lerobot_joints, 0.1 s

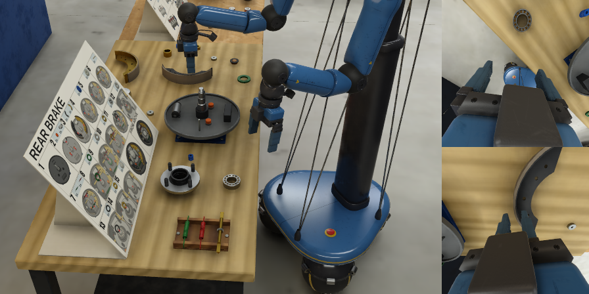R joints 14 11 94 0 -106 4, 490 -321 934, 0 0 -100, -31 -95 0, 26. L joints 5 9 109 0 -110 0, 501 252 997, 14 1 -99, 8 -100 0, 94. Torso joints 791. Base. Camera 1182 1395 2038, -33 -70 -63, -90 44 -1
{"right_j1.pos": 14.3, "right_j2.pos": 11.3, "right_j3.pos": 94.4, "right_j4.pos": -0.1, "right_j5.pos": -105.7, "right_j6.pos": 3.9, "right_grip.pos": 28, "left_j1.pos": 4.9, "left_j2.pos": 8.9, "left_j3.pos": 109.0, "left_j4.pos": -0.1, "left_j5.pos": -109.7, "left_j6.pos": -0.2, "left_grip.pos": 100, "t1.pos": 791.2, "forward.pos": 0.0, "left.pos": 0.0, "turn_left.pos": 0.0}

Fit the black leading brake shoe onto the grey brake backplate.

{"right_j1.pos": 14.5, "right_j2.pos": 11.2, "right_j3.pos": 92.9, "right_j4.pos": -0.1, "right_j5.pos": -104.1, "right_j6.pos": 4.3, "right_grip.pos": 28, "left_j1.pos": 4.9, "left_j2.pos": 8.9, "left_j3.pos": 108.9, "left_j4.pos": -0.1, "left_j5.pos": -109.7, "left_j6.pos": -0.2, "left_grip.pos": 100, "t1.pos": 791.1, "forward.pos": 0.0, "left.pos": -0.1, "turn_left.pos": 0.0}
